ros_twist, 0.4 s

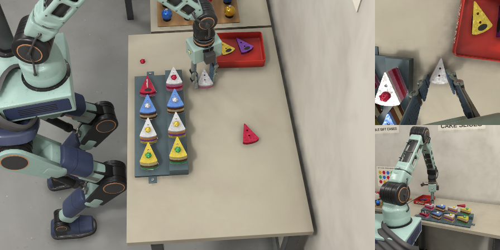R 515 -65 25, 0 0 -100, 98 20 0, 47. Base. Camera 248 -1153 1365, 11 56 -82, 98 -21 -2

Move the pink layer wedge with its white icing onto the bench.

twist: {linear: {x: 0.002, y: -0.001, z: 0.005}, angular: {x: 0.00, y: 0.00, z: 0.00}}
gripper: {position: 0.060}
cmd_vel: {linear: {x: 0.000, y: 0.000}, angular: {z: 0.000}}
